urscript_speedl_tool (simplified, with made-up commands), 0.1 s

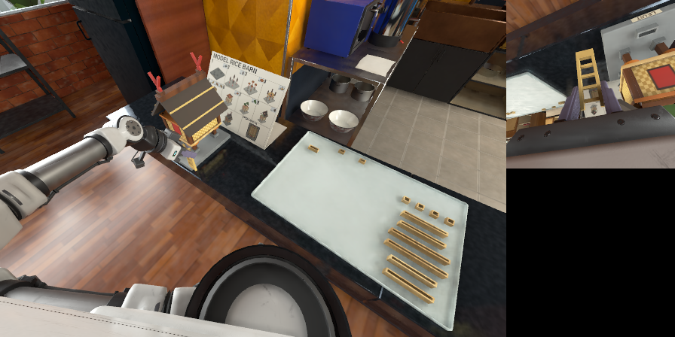R -219 493 457, 39 80 46, -75 -1 66, 35. Base. Head 8 52. Camera 649, 0 79 61, 100 0 0

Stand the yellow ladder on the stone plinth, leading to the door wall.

speedl(in_tool([0.012, 0.169, 0.024, -0.20, -0.01, -0.20]), a=5)
rq_move(197)
set_base([0.000, 0.000, 0.00])
set_head([0.00, 0.00])
